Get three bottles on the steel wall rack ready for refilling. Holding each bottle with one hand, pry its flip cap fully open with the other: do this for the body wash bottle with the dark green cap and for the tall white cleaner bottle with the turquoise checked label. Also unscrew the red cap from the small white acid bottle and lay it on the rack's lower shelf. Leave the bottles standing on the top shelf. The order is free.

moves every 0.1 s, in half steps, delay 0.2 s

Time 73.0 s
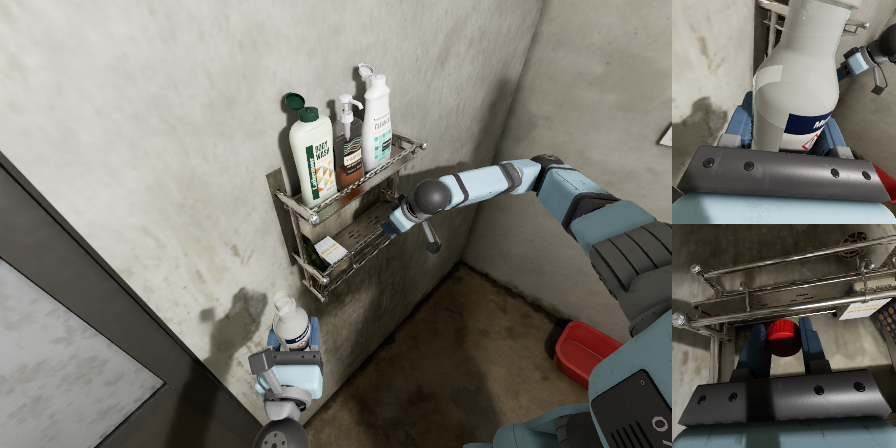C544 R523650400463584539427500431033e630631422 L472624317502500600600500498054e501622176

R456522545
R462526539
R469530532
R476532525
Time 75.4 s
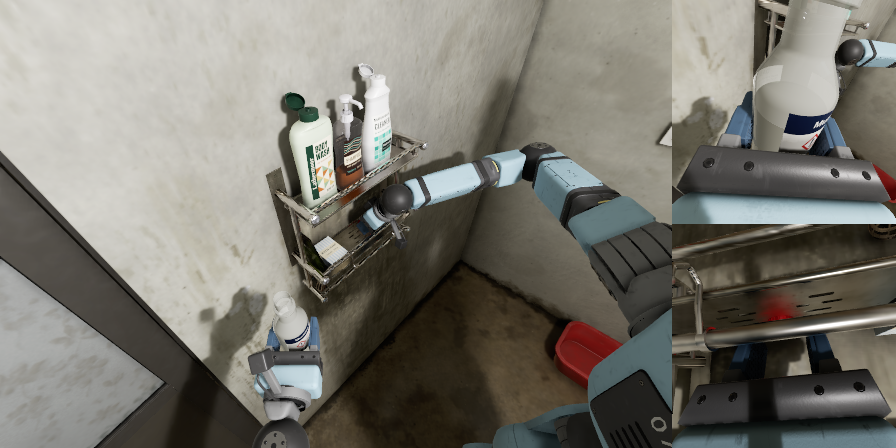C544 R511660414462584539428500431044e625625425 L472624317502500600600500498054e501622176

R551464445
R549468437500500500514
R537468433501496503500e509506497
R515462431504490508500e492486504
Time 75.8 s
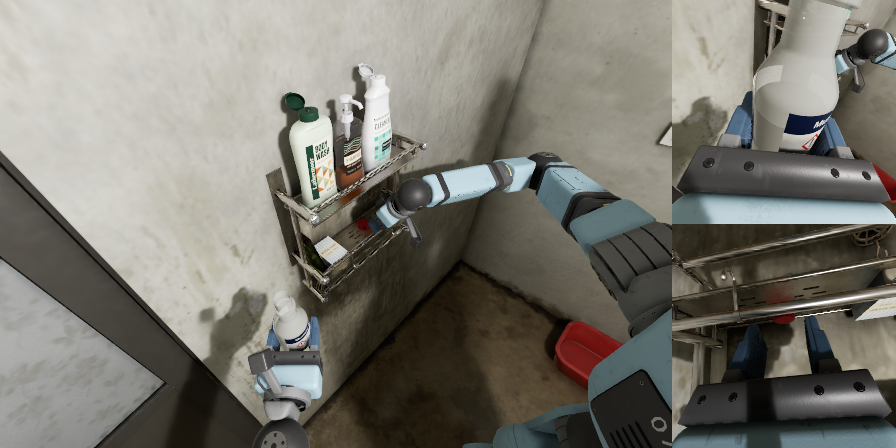C544 R520652404462584539428500431044e630631422 L472624317502500600600500498054e501622176

R489450426506484513500e470466513
R470440422506482513500
R460434423507480514500
R457432424508478517500
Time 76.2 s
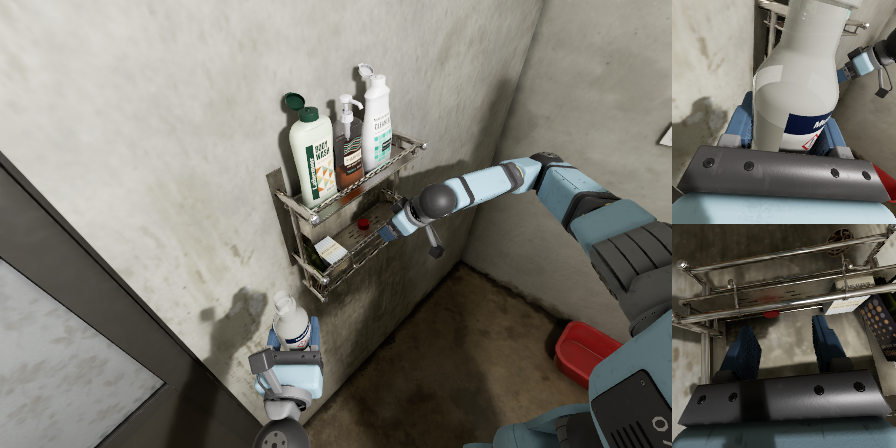C544 R522642388453579538434497425058e623624425 L472624317502500600600500498054e501622176

R458432422507478519500
R458432422507478519500
R458432422506478516500
R457434421506476516500e432394486
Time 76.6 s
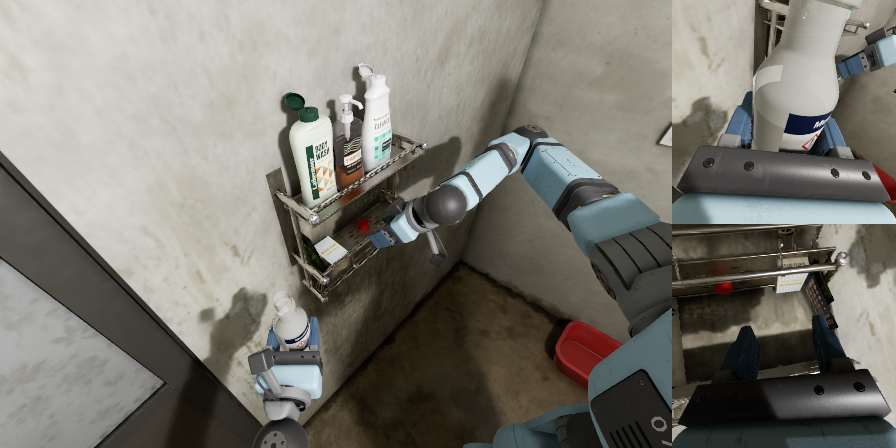C544 R512627371437570534448494415058e607601428 L472624317502500600600500498054e501622176

R456440418508476517500
R455450415508478517500
R453460411507478519500
R452466406507478519500
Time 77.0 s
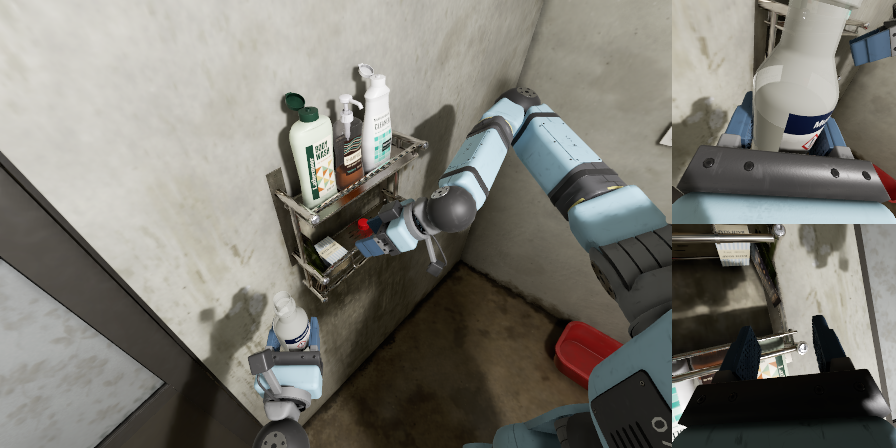C544 R503613353424559526464494407058e591577423 L472624317502500600600500498054e501622176

R450468405508478517500e416426446
R451472407506478516500
R455474412506478516500
R453474419506480516500
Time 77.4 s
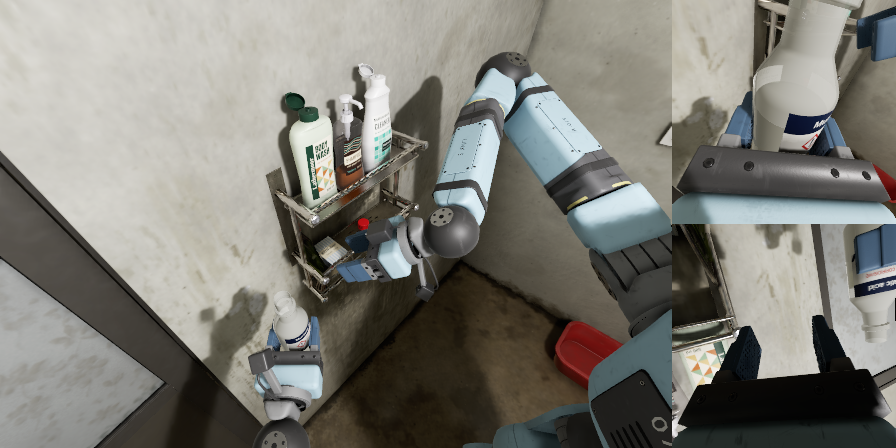C544 R492606332413547516480496402058e573559411 L472624317502500600600500498054e501622176

R450478424504482515500
R446484440504486512500
R441492463503492507500
R442498486502496504500
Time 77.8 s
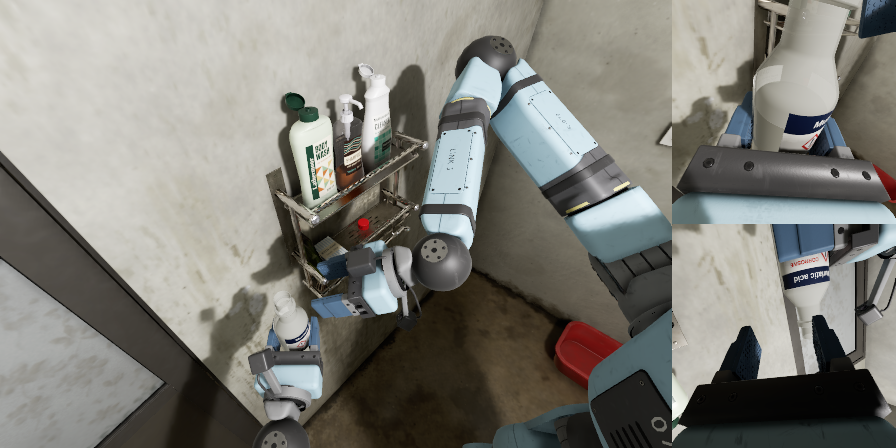C544 R480600313407536504496499400058e559551399 L472624317502500600600500498054e501622176

R452502500
R466504504e485512497
R479502503
R490500501
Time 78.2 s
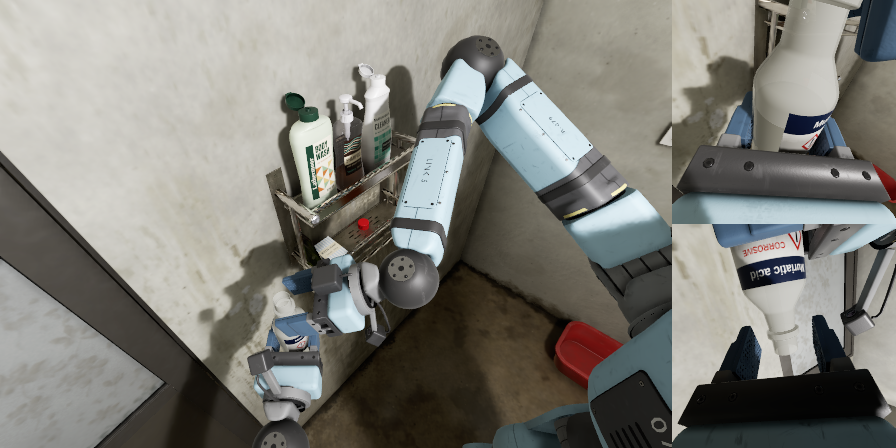C544 R469601311406534502497500400058e553551395 L472624317502500600600500498054e501622176

R496500499
hold
hold
R502500501500500500460
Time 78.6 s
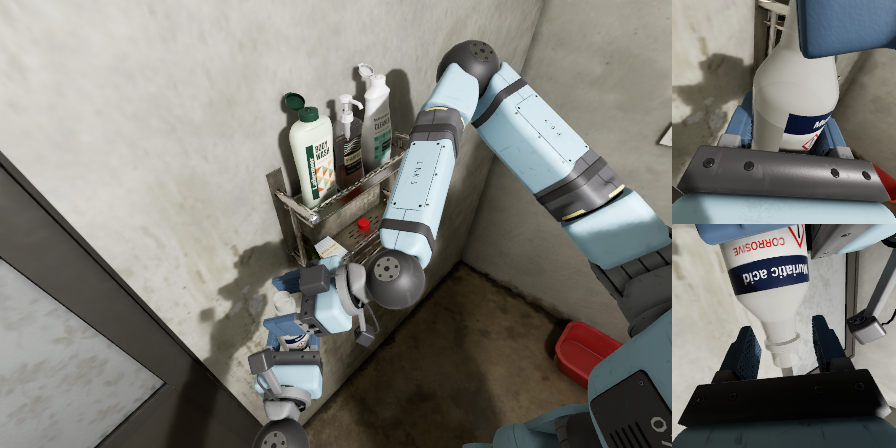C544 R467601311406534503497500400058e553552395 L472624317502500600600500498054e501622176

R502500501500500500460
R500498500500500500460
R501498498500500500463
hold
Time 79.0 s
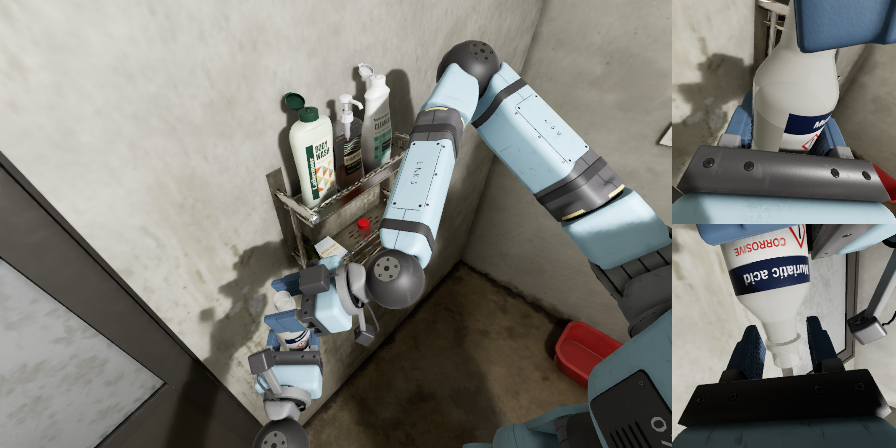C544 R467601311406534502497500400034e553552395 L472624317502500600600500498054e501622176

R500500500
R500500500
hold
hold
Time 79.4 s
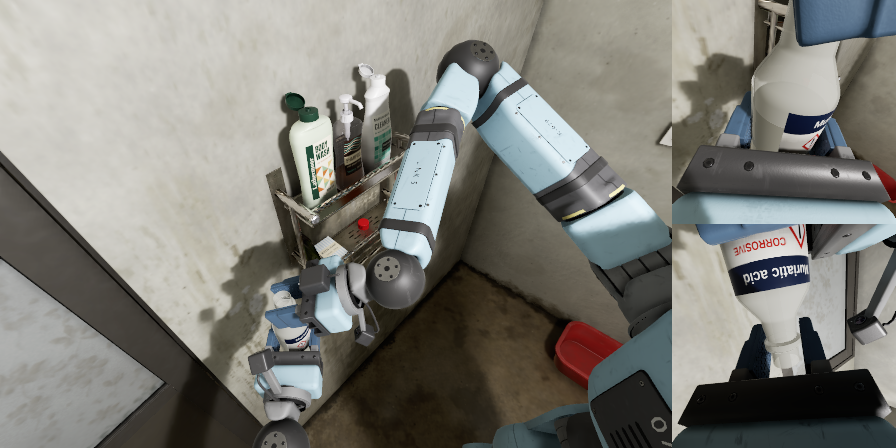C544 R467601311406534503497500400034e553552395 L472624317502500600600500498056e501622176

L500498500500500500517
hold
hold
hold
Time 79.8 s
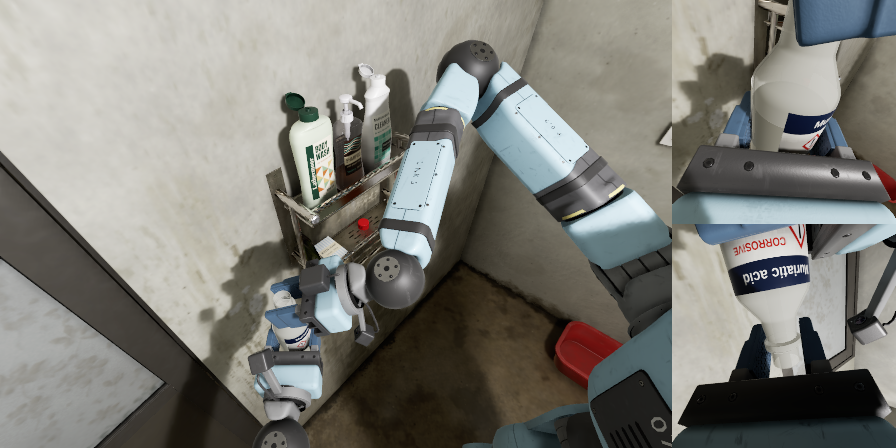C544 R467601311406534503497500400034e553552395 L471624317502500600600500498069e501622176

L500502493500500500521
L500500478
R506496509 L499500454
R516490523500504500500 L500500428
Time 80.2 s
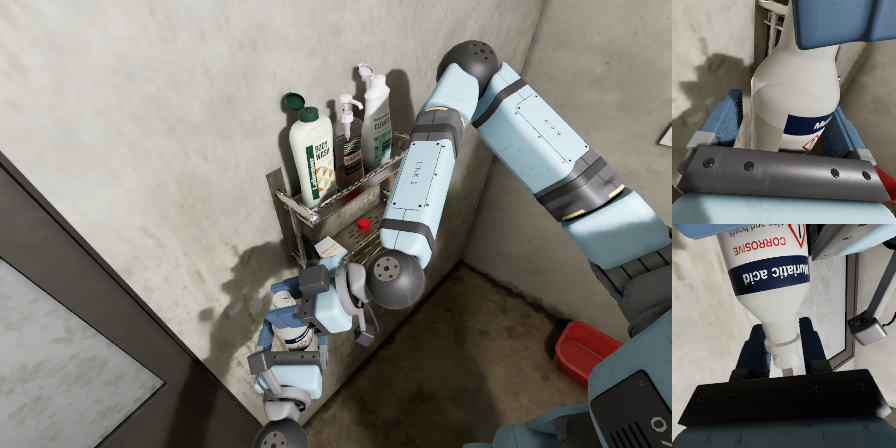C544 R467601312406534502497500400034e553552395 L471624315502500600600500498094e502622174

R531482544500506500500 L500500413
R545474566500508500500 L498498410
R554470581500512500500 L499498425e515490431
R557468588499512502500 L502500451e511492454
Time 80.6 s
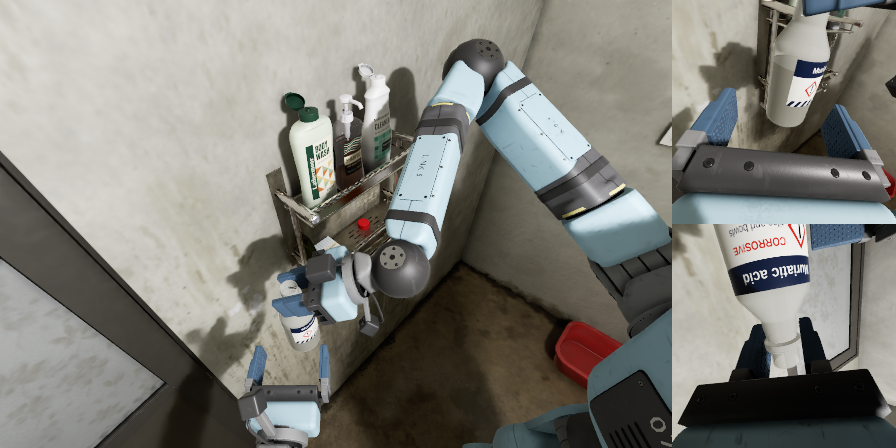C544 R472599319406535505494500400034e563553403 L471624299502500600600500498094e504623157

R556470590499512502500 L500500474
R555470591500512500500
R556468590500514500500e592576556
R557468588500514500500 L500500500
